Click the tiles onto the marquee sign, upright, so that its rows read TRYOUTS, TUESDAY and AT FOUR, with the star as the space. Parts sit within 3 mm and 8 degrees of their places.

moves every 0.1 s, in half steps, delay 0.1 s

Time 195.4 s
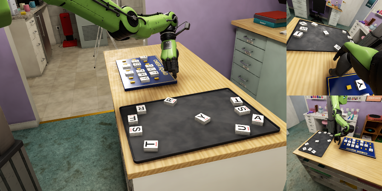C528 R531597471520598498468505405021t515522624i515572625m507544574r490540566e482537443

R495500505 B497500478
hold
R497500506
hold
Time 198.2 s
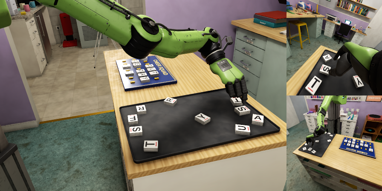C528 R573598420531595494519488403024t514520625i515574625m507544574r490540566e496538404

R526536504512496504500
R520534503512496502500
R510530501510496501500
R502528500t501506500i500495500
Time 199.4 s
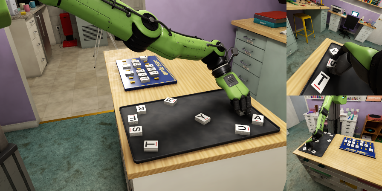C528 R578610421529595507524500403015t515526624i515568625m507544572r490540564e496536412

R500468500494502499500m500500497r500500497
R500458502492504501500m500500497
R500452502492504501500m500500497r500501497
R500452502492504501500
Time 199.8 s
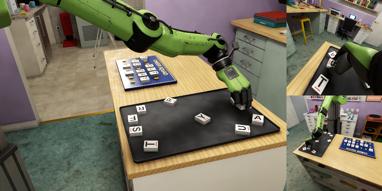C528 R578602421529596502521495402014t515527624i515568625m507544568r490541560e497535410

R498470500m500500497r500501497
R498488500498500500500
Rm500500497r500501498
hold
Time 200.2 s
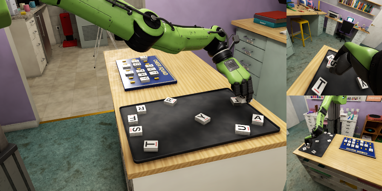C528 R578598421529596499521492402014t515527624i515568625m507544565r490542557e497535408

hold
B500500505
B500500515
B500500527
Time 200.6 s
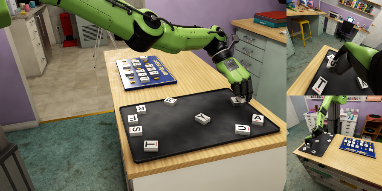C528 R578598422529596499522493403014t515527624i515568625m507544563r490542556e497535409

R497498504 B500500538
B500500547
R497500503 B500500556
B500500563
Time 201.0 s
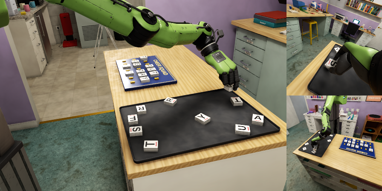C528 R573598446529596503533493406014t515527624i515568625m507544563r490542556e495535421

B500500569
R499498502 B500500574
B500500578
B500500580
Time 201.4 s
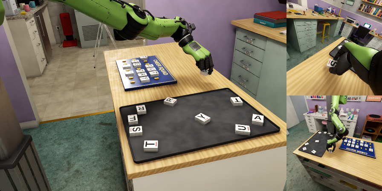C528 R554598490528596510555493417014t515527624i515568625m507544563r490542556e484535449

B500500580
B500500579
B500500577
B500500573
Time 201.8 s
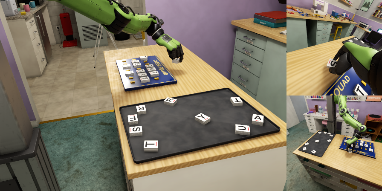C528 R526598528525596516573493432014t515527624i515568625m507544563r490542556e468535471

B500500567
B500500561
B501500553
B501500544
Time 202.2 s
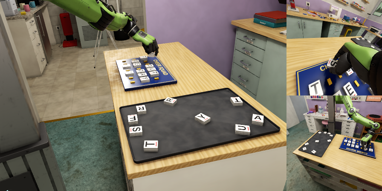C528 R502598550522596520583493445014t515527624i515568625m507544563r490542556e456535483

R502500499 B500500533
B500500523
B500500512
R503500498
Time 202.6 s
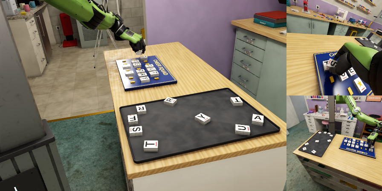C528 R487598561520596522588492453014t515527624i515568625m507544563r490542556e445535490

hold
hold
hold
hold
R529500508506486494500
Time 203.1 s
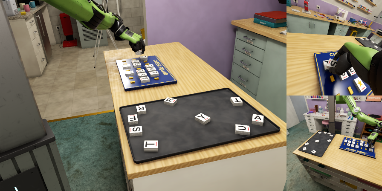C528 R487598561520596522588492453014t515527624i515568625m507544563r490542556e445535491

R562502516510470486500
R588502520513454483500
R596498525513440480500
R583496523511432476500
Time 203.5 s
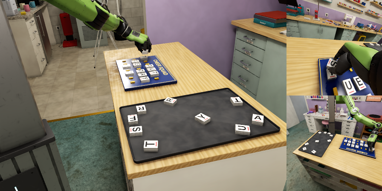C528 R499598564522592531595487470014t515527624i515568625m507544563r490542556e452535486

R561496518506428480500
R537496510503428482500
R520496502498428485500
R503498493494428487500
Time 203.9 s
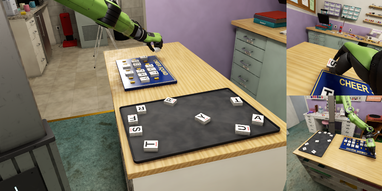C528 R512598568515587546594473519014t515527624i515568625m507544563r490542556e465532476

R489498486492428491500
R475498475489428493500
R465500467485426495500
R458502456483428499500
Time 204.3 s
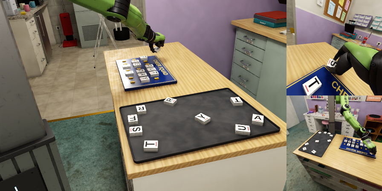C528 R510597566498590544568469566014t515527624i515568625m507544563r490542556e475525468

R452502445482430502500
R448502431480430506500
R445502416475430509500
R446500402472434513500
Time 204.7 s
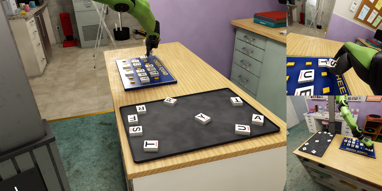C528 R500598554479594525525481595014t515527624i515568625m507544563r490542556e481516465

R449498393472438515500
R460496402475450516500
R471494424480464513500
R483494458488480507500
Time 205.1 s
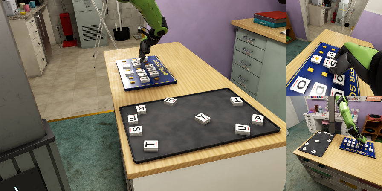C528 R489599531465594494482500598014t515527624i515568625m507544563r490542556e484508465

hold
hold
hold
hold
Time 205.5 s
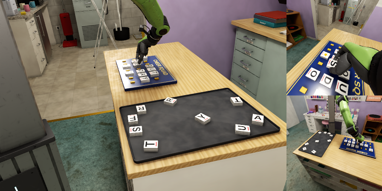C528 R487598526463592486473504596014t515527624i515568625m507544563r490542556e484506465

hold
R501516497504506500500
R501532497509512499500
R501532497507510496500
R500524500505506492500
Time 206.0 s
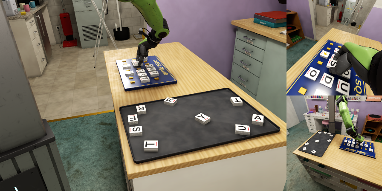C528 R487602525463593491478501598014t515527624i515568625m507544563r490542556e484510462

R500516500505502492500
R498512501503500493500t502513497i502487497m500501499
R497510499501502494500t501504499i501495499m500501500
R499510498502502496500t500499500i500501500m500499500
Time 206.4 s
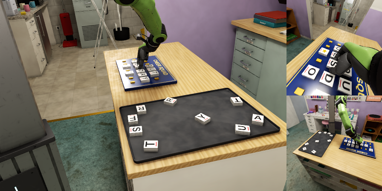C528 R487605526468594494480499598015t515527624i515568625m507544563r490542556e484511461

R499506498t500498500i500502500m500499501
R500502500501500497500t500497500i500503500
Rt499497500
R500498500500500500500
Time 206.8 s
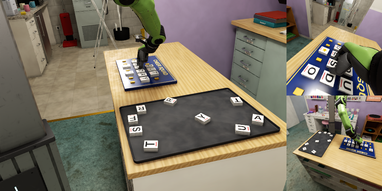C528 R487607526470595495480499598017t516525624i515570625m507544564r490542556e484511460

R500486500497500507500t499496500i500503500
R502476499495498510500t499496500
R505476492494492506500t500497500
R507484481494488501500t500499500i500499500m500500505r500499505
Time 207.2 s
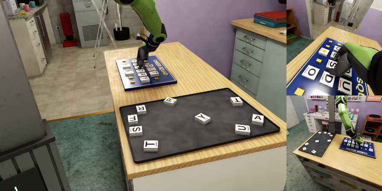C528 R488604525466594492479501598022t515522624i515573625m507544564r490542556e484510462

R507494474493490500500m500500506
R506502472493492497500m500500506r500499505
R503510479495498496500t500501500m499500506r500499505
R500514488497502495500r500499504
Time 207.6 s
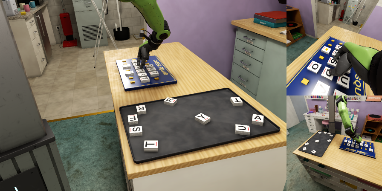C528 R489603521467593486473505596022t515521624i515572625m507544569r490541561e485508462

R499516491499504494500r500499503
R500522488m500500501
R500520488496504498500i499501501
R501518490496502500500
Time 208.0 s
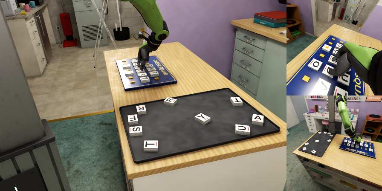C528 R489604520470595487474505596020t515522624i516571624m506543574r490540565e485508462

R499510494497498502500i498501501
R499496498496496505500
R501476502492492510500i498502501
R502458503491490513500
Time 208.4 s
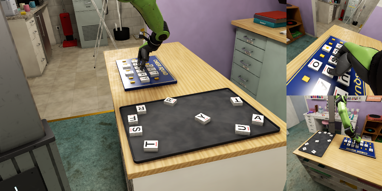C528 R489603520468594487473505596020t515522624i515571625m506543574r490540565e485508461

R500464500i500499500
R498484497497498502500
Ri501499500
Rm500500501r500500501
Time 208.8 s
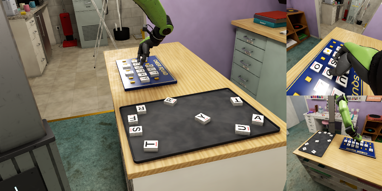C528 R490597520464591481468507595021t515522624i514572626m506543574r490540565e484506464

hold
hold
R496498500
hold
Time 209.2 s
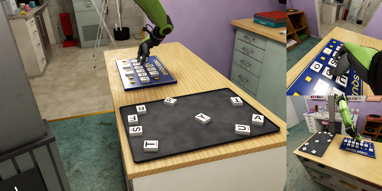C528 R490597520464591481468507595021t515522624i515572626m506543574r490540566e484506464

R498500501
hold
hold
hold
B500500496
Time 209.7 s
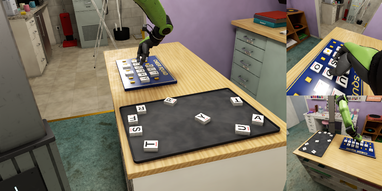C528 R489597520464591481468507595021t515522624i515572626m506543574r490540566e484506464

B500500484
B500500466
R502500496 B500500450
R504500495 B500500439
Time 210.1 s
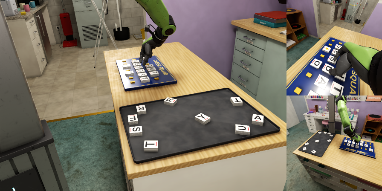C528 R495597515463591483473507596021t515522624i515572626m506543574r490540566e487506459

B500500434
B500500433
R500498500 B500500438
B500500448
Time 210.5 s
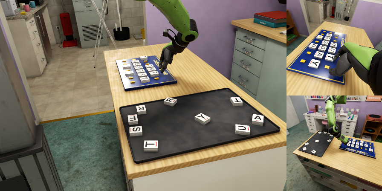C528 R516598491460591490491507599021t515522624i515572626m506543574r490540566e498506438

R499500501 B500500462
B500500479
R496500505
hold
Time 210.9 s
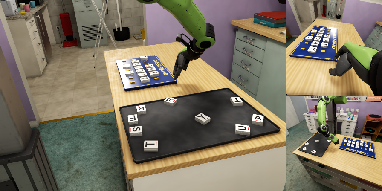C528 R527598474459591495504507600021t515522624i515572626m506543574r490540566e503506424

hold
hold
hold
R517504468506488492500t500496500i500503500
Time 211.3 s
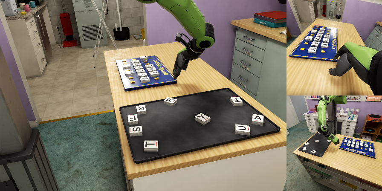C528 R527597475460591495503507600021t515522624i515572626m506543574r490540566e503506424

R532506439511478483500t500494500i500505500
R537506422512474481500
R536504424511474479500
R533502424511474479500
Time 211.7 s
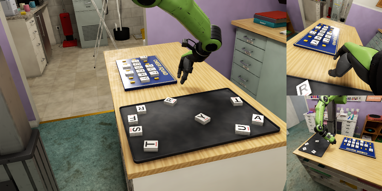C528 R533599464469595496491501600028t515517624i515577626m506543574r490540566e502509420

R528500423510472480500
R526500419510472480500
R523502414511474479500
R519502413511474479500
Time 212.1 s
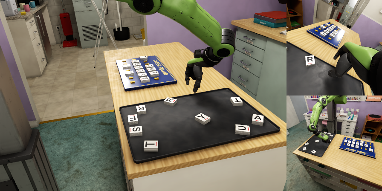C528 R541599446487599501468495595029t515516624i515577626m506543574r490540566e500513412

R514500415511474479500
R512496416511474479500
R509494416511474479500
R506492419511474479500
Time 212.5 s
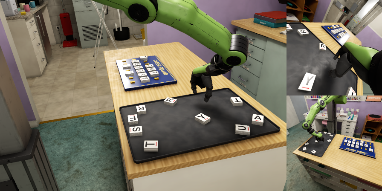C528 R545599430500600507452494588029t515516624i515577626m506543574r490540566e499516407

R503492427510476480500
R501494453504484488500
R501498483501494496500
hold
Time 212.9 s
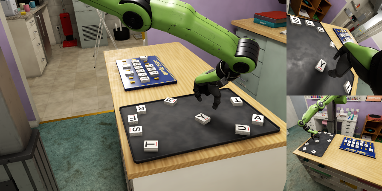C528 R546598415512598515438495578029t515516624i515577626m506543574r490540566e496519402

hold
R489514494
R479528484
R478534483
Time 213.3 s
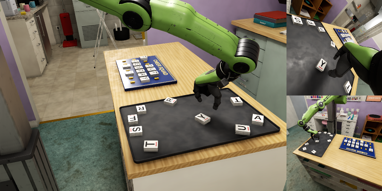C528 R545599415512598515437495578029t515516624i515577626m506543574r490540566e496520401

R484534488498500496500
R491532496496502495500
R496528499496504495500t500505500i500495500
R497524500499504494500t500506500i500494500
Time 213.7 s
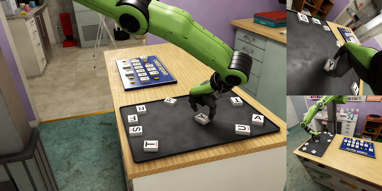C528 R542607412514598514438498579029t515516624i515577626m506543574r490540566e495521398

R499520502499502494500i500494500
Rt500504500i500494500
R500502500i500494499m500500499r500500499
Rt501510498i501488497m500500497r500500497
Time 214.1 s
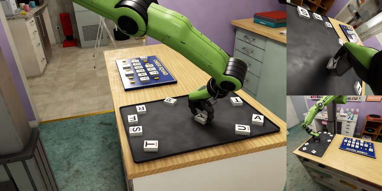C528 R542610412517598513439500579022t515520625i515572626m506543574r490540566e494521397

Rt501517496i502483495
R501494498502500501500t501518496i502483496m500500497r500500497
R501484498502498504500t501518496i502483496m500500497r500500497
R502470501502496507500t502515497i502485497m500500497
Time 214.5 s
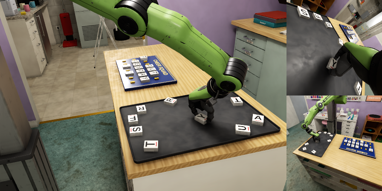C528 R542610412517598514439500579021t515521624i515571625m506543571r490540563e494522397

R505462504501496508500t501510498i501490498m500500497r500500497
R521470519498500499500t501508499i501492499m500500497r500501497
R541484542499504489500m500500497
R561490572497508480500m500500497r500501498
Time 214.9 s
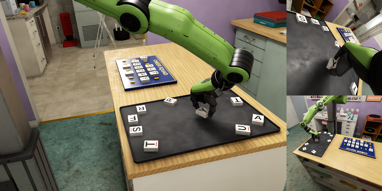C528 R544603413514598514438497578021t515521624i515571625m506543567r490540560e495520400

R571490592498510476500m500501498r500501498
R568488608502512474500t500509498i501491498m500501498
R560486612505512476500t501511498i502489498r500501499
R547484616510512480500t501513497i502487497m500501499r500501499
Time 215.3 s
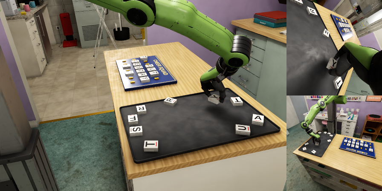C528 R560601435532594512445508583022t515521624i515571626m506544564r490542557e499517411

R539482620515514484500t501515497i502486497r500501499
R543482618516520482500t501516497i502484496
R547482616516528479500t501518496i502482495m500500499
R544482620519534482500
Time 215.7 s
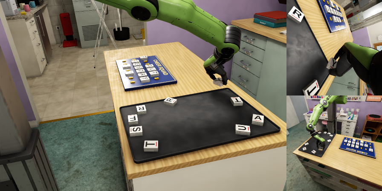C528 R570597460546587516457506590022t515521624i516571626m506545563r490543556e500516421

R535484622522540484500
R522486625527546491500
R508486627531550496500
R496490620532556502500
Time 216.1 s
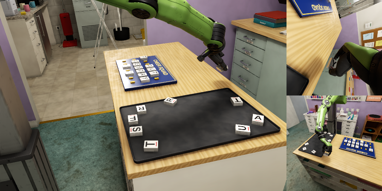C528 R576593483558580514483495598021t515521624i515571625m506545562r490543556e499517427

R482496609532560507500
R469502597531562512500
R458506584528562516500
R445510571525562519500
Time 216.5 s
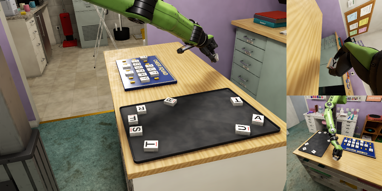C528 R573592506559581507526473593021t515521624i515571625m506545562r490543556e495523434

R435512561520562523500
R421512550516562525500
R408512541512560527500
R397512529508560529500
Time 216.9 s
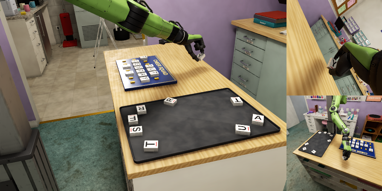C528 R559595520545589496569469565021t515521624i515571625m506545562r490543556e487532445

R387512519502560530500
R380512509495556529500
R380508502492550527500
R400502496490542523500
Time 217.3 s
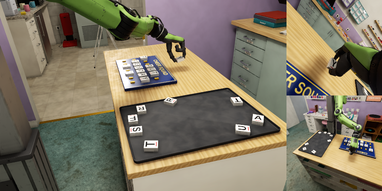C528 R534598524520597484595485528021t515521624i515571625m506545562r490543556e478538455

R426496494491530516500
R459496494494516508500
Rt502515497i502486497
R500500497499502502500t501510498i501491498
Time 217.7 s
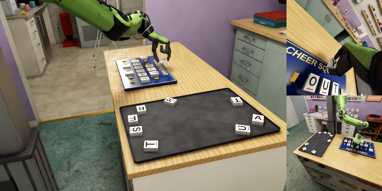C528 R517597523504597476600497506021t515521624i515571625m506545562r490543556e471540461

Rt501508499i501493499
R500500500m500500501 B500500501
B500500511
R500500500 B500500528
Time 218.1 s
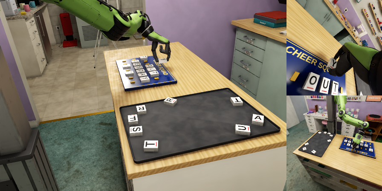C528 R517598523504597476600498506022t515521624i516572626m506545563r490543556e471540462

R499500502500498500500 B500500543
R495500503 B500500546
B500500537
R500498497 B500500520
